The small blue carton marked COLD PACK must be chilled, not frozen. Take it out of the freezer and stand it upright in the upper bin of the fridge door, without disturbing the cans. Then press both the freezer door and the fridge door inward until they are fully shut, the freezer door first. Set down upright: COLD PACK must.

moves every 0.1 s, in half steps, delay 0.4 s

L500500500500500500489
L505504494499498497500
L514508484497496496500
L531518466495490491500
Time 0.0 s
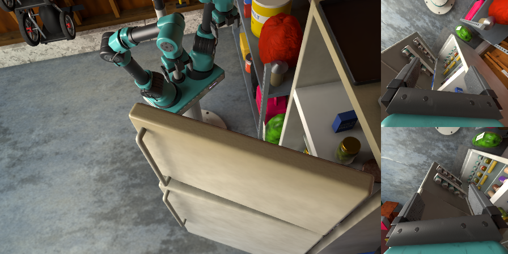C559 R454762471501600500589499546094 L505762523500600500589500546094

L551528449492484485500
L562536434489482481500
L566536429489480482500
L572538426488478479500
L571540427486480478500
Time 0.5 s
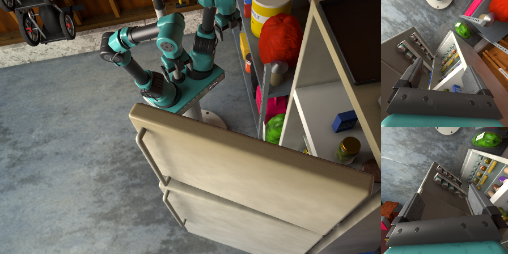C559 R454762471501600500589499546094 L510765518505600498586497551083

L571540427486480478500
L570538427487480481500
L572538427488480479500
L571538429486480478500
L573542428484480477500
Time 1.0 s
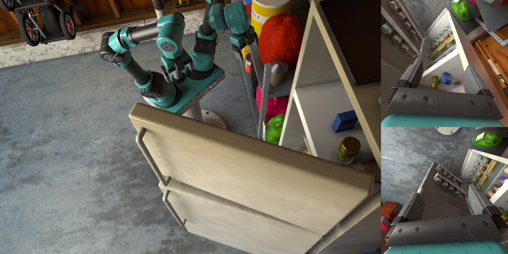C559 R454762471501600500589499546094 L529776499524596490574489566083

L572540430486480478500
L571540429485480480500
L571540429485482480500
L574540431484482477500
L572542432484482477500
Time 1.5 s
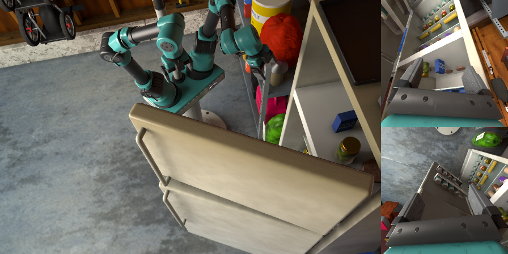C559 R454761471501600500589499546094 L548787480545588485557485581083

L572544432484480477500
L571542434484482477500
L573544433484482477500
L573544435482482476500
L570546436482482476500
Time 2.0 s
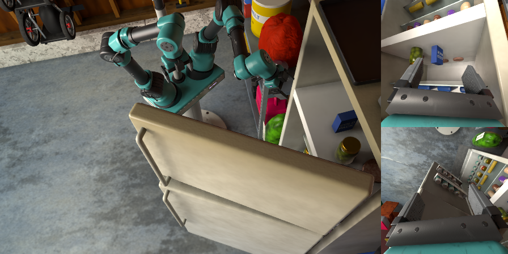C559 R454762471501600500589499546094 L567798461563576483539487591083

L565542442483484479500
L553536452486488482500
L537524469489492486500
L518510484
L507504494497500496500
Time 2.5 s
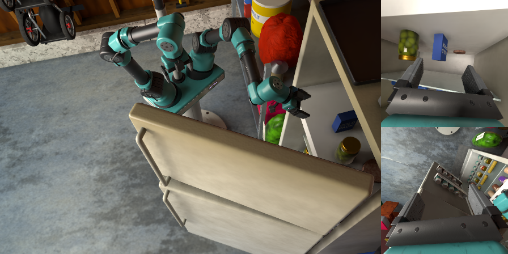C559 R454762471501600500589499546094 L586810444580559486521495598083

hold
hold
L503500499
L512502499500498496500
L525504498500498491500
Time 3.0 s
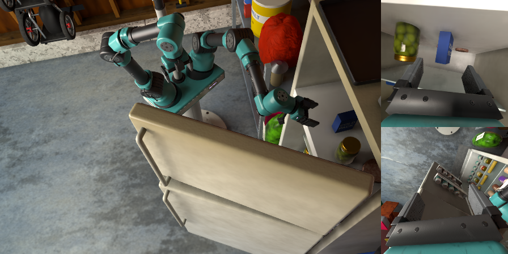C559 R454762471501600500589499546094 L593814438585551486516500599083

L551508495499496484500
L577508492498496477500
L589512489497496479500
L587508490497496483500
L570508491
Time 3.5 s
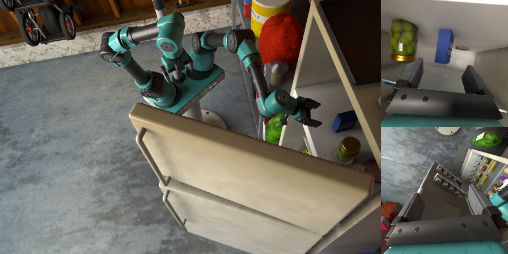C559 R454761471501600500589499546094 L597815438587547487515500599083

L549504494500500496500
L535500496
L526502497499500497500
L512500497
hold
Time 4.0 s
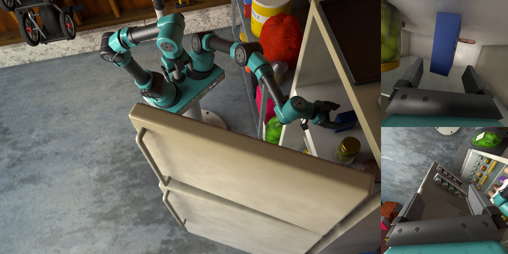C559 R454761471501600500589499546094 L619817435594533489512500599083

L500500500
L500500500500500500497
hold
L500500500500500500497
hold
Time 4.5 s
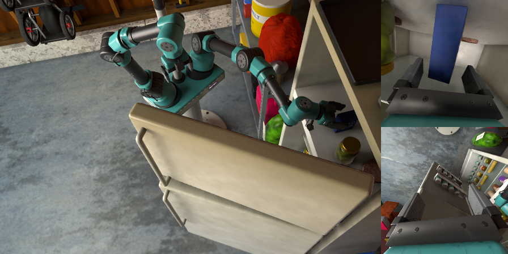C559 R454762471501600500589499546094 L623818435594532489512500599083

L500500500500500500497
hold
L500500500500500500497
hold
L500500500500500500497
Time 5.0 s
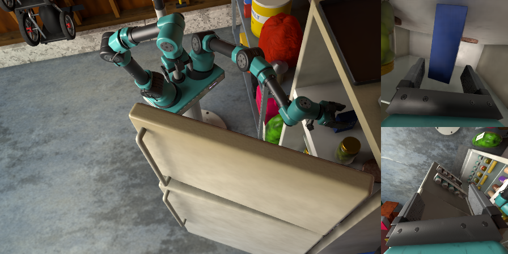C559 R454762471501600500589499546094 L623818435594532489512500599074

hold
L500500500500500500497
hold
L500500500500500500497
hold
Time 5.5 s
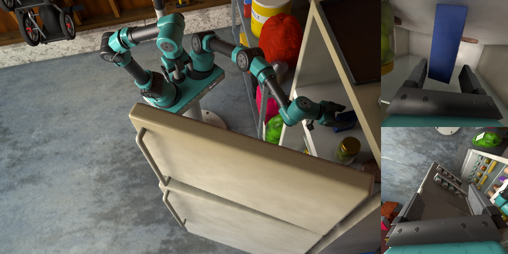C559 R454762471501600500589499546094 L623818435594532489512500599068

L500500500500500500497
hold
L500500500500500500497
hold
L500500500500500500497
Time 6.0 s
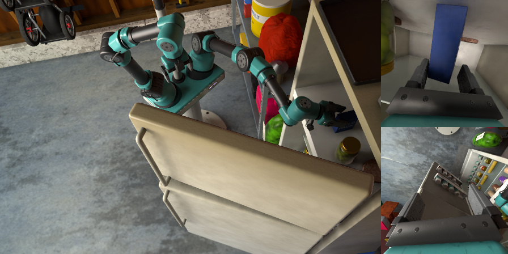C559 R454762471501600500589499546094 L623818435594532489512500599059

hold
L500500500500500500497
hold
L500500500500500500497
hold
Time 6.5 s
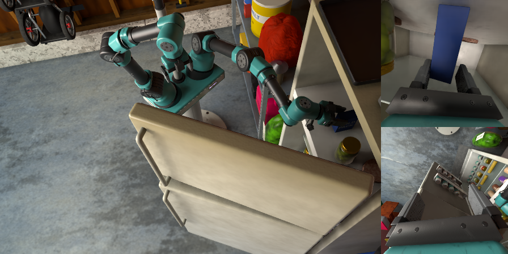C559 R454762471501600500589499546094 L623818435594532489512500599053

L500500500500500500497
hold
L500500500500500500497
hold
L500500500500500500497
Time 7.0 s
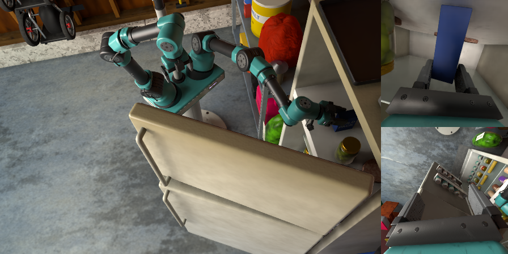C559 R454762471501600500589499546094 L623818435594532489512500599044

hold
L500500500500500500497
hold
hold
hold
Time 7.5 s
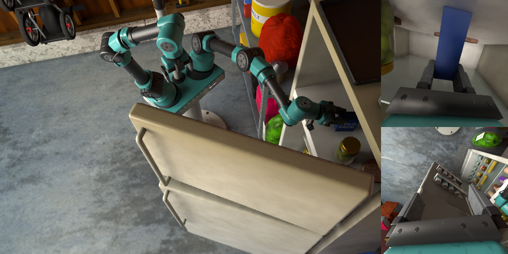C559 R454762471501600500589499546094 L623818435594532489512500599039

L495488497
L489478499
L475472515
L462476533
L448480549500498500500
L443494555
L437502563
L436512565
L450520550500502500500
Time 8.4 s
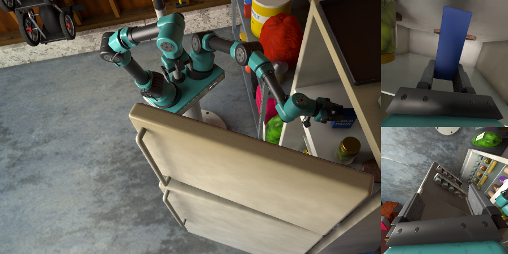C559 R454761471501600500589499546094 L618813438594532489512500599039

L470524530
L489522515
L499516502
L504508497
hold
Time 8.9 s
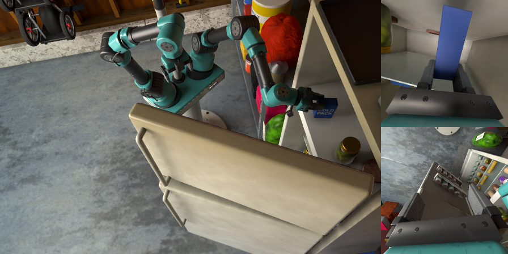C559 R454762471501600500589499546094 L602814453594532489512500599039

hold
hold
L502506501499500502519
hold
hold
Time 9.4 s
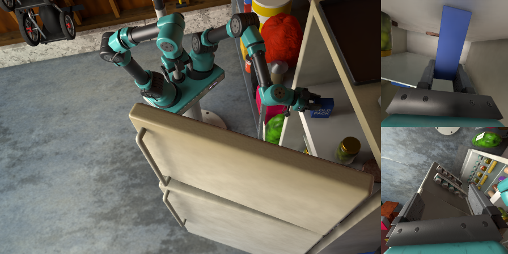C559 R454762471501600500589499546094 L601817455594532489512500599039

hold
hold
hold
L494496499
L481490502
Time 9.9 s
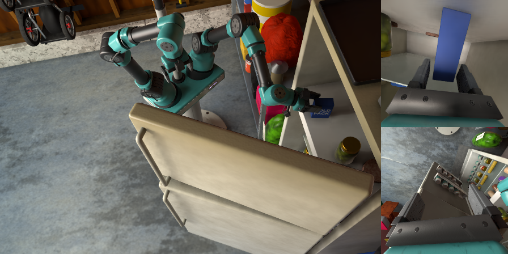C559 R454762471501600500589499546094 L601818455594532489512500599058

L462482506
L437472512501502503500
R507504499498498499500 L418472524507504510536
R519508498497496496500 L414484542511508519500
R542518495496492494500 L419498555514512526500
R567530489494486489500 L427504561515514529500
R588538486493482486480 L436510567516514532500
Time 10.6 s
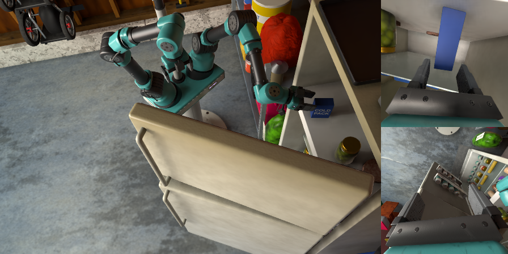C559 R454762471501600500589499546094 L593814456594533488512500599058

R596540488493480486500 L443512570516516532500
R601542488493478488500 L455514576515516529500
R601542488491478487500 L466516581515516529500
R601540488491478487500 L476516584514518531500
R603540488491478487500 L483516587514518531500
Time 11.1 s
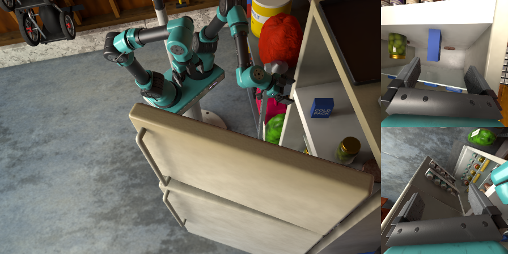C559 R468767469509600496583495555092 L572813471582555484524492597094

R603542487492478485500 L491518591515518529500
R599540487492478485500 L495518590515518529500
R598540489491478487500 L499516592513518528500
R600542489491478487500 L500516595511520527500
R600542489491478487500 L499518597513520528500
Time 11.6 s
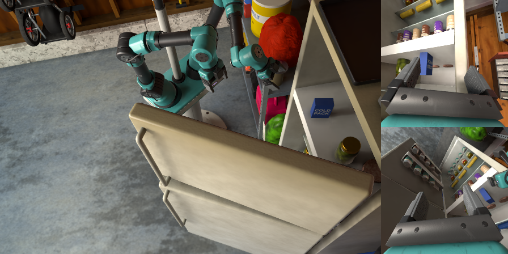C559 R495778466521597492570491571074 L563817493561577481542488590094

R600542489491480487500 L501520598513520528500
R602542490492480485500 L499518597511520527500
R602544490492478485500 L499516592510520527500
R600544489490478484500 L500514575510516522500
R602546490490478484500 L501510554507510514500
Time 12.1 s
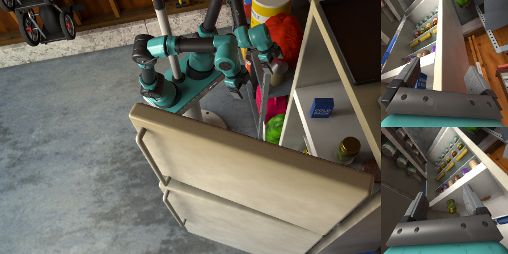C559 R522790463534593490552490585074 L562822518536592483561491579094

R597542490490480484500 L501506527503506508500
R599546491489480486500 L501502512503502504500
R595544491489480486500
R592544492490480484500
R573534495491484487500
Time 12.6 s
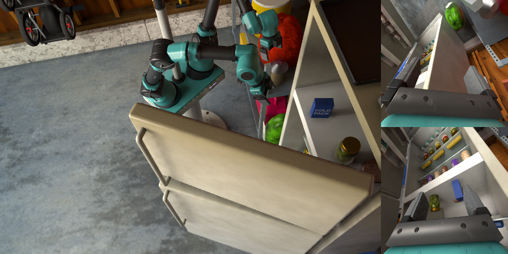C559 R549801460548587490533492594074 L562826540513598486574500568094

R554526497493490490500
R527512499496496494500
R512504499497498496500
hold
R500500500
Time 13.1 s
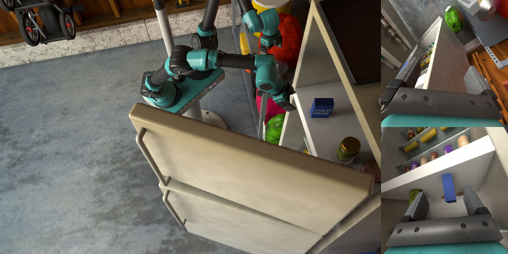C559 R574813458560579492515499599074 L562826541512598487574500567094

hold
R506500501501500498500
R518500500500500496500
R539502496498502490500
R565504493498502486500
R579508493498502486500
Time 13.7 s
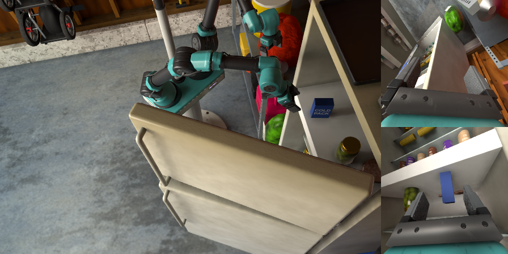C559 R577814458563577492513500599074 L562826541512598487574500567094

R582508490499502488500
R569506490
R552504493499500497500
R535500496499500497500
R523502498
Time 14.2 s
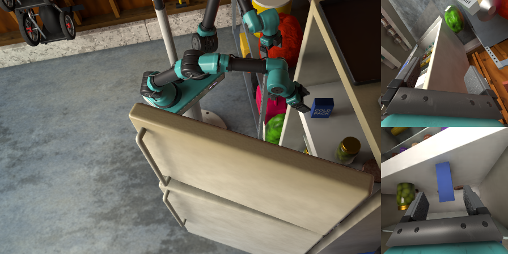C559 R590815457569571490514500599074 L562826541512598487574500567094

R512500497
hold
hold
R500502500
R500502500500500500465
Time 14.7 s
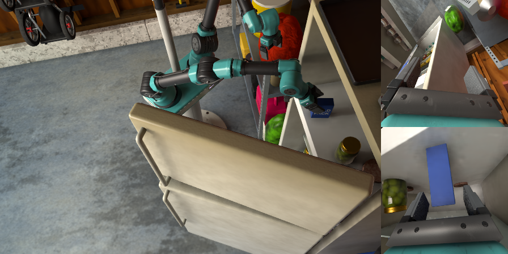C559 R603816455571569489515500599074 L562826541512598487574500567094

hold
hold
hold
hold
hold
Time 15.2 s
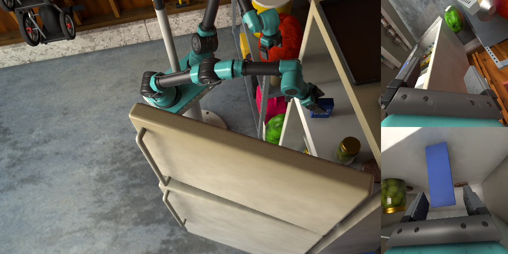C559 R604816455572569489515500599069 L562826541512598487574500567094

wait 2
R500500500500500500497
R500500500500500500496
R500500500500500500508
hold
R497492501
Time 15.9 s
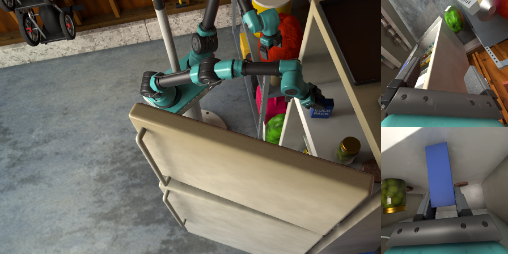C559 R604816455572569489515500599039 L562826541512598487574500567094

R494480499
R477468483500502500500
R457464455500506500500
R439462432498510499500
R433468422500512500500
R428476418499514502500
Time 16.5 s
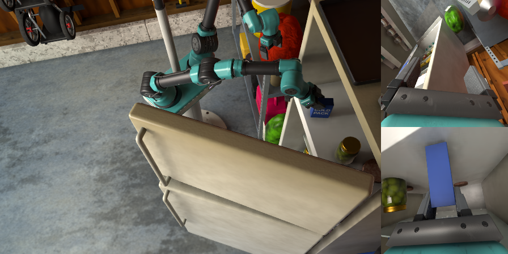C559 R603814455571569489515500599038 L562826541512598487574500567094

R429488416499514502500
R431502417499514502500
R433516411500514504500
R445534415500514504500
R459554419501514503500
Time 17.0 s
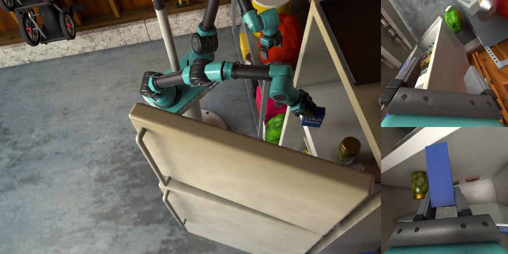C559 R587806437570570483524500597039 L562826541512598487574500567094

R471568425501512503500
R481576427499512502500
R488582431500512500500
R489586433501512498500
R490586436501512498500
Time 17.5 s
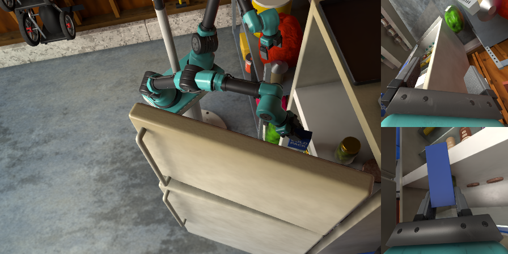C559 R572813414565572474536501593039 L562826541512598487574500567094

R492586437500512500500
R491586438498512499500
R491588438499512497500
R489590439499512497500
R489592439498510499500
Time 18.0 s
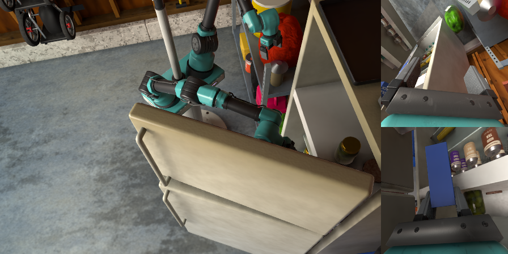C559 R568836395561572467546501589039 L562826541512598487574500567094

R488588441499510497500
R486588440499512497500
R485586442499512497500
R483582446499510497500
R484566455497508496500
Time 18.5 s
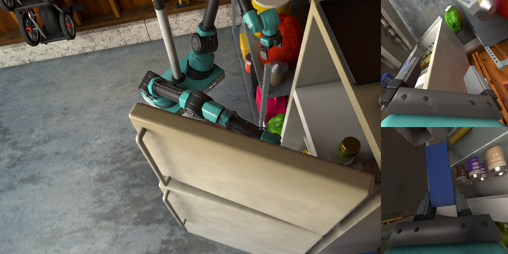C559 R565860379558571461556501583039 L562826541512598487574500567094

R486546469496506498500
R492524483498504499500
hold
hold
R500498500
